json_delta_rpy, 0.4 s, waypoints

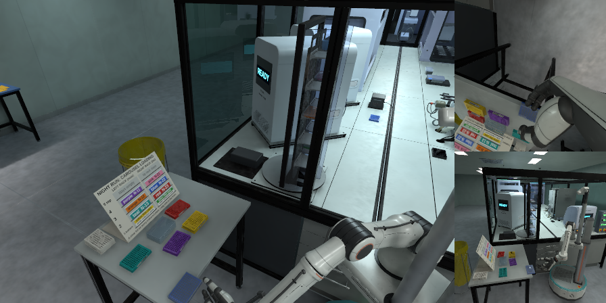R 323 717 70, 97 25 -1, -1 -2 -100, 50, tips 21 31 176, 34 102 178, 9 102 178, -14 57 94, -30 56 85. Base. Camera -278 897 1094, 77 -35 -53, -42 -91 -1

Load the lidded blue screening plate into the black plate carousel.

{"arm": {"position": {"x": 1.5, "y": 17.8, "z": -18.7}, "rotation": {"roll": 0.4, "pitch": -0.5, "yaw": -0.4}, "thumb": {"thumb_x": 0.1, "thumb_y": -0.1, "thumb_z": 0.0}, "index": {"index_x": 0.0, "index_y": -0.5, "index_z": 0.0}, "ring": {"ring_x": -0.1, "ring_y": 0.2, "ring_z": 0.1}, "little": {"little_x": 0.4, "little_y": 0.0, "little_z": 0.0}}}
